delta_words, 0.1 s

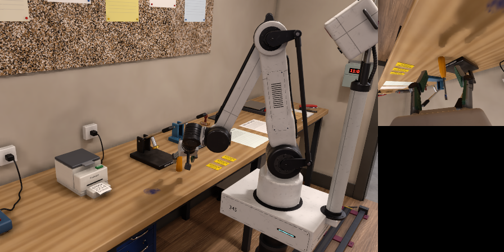R 1 647 1372, -13 75 65, -98 0 -20, 70. Base. Camera 751, 1 33 94, 100 -4 0

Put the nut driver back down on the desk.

R right 9 up 12 near 39 tipaway 0 B500500500
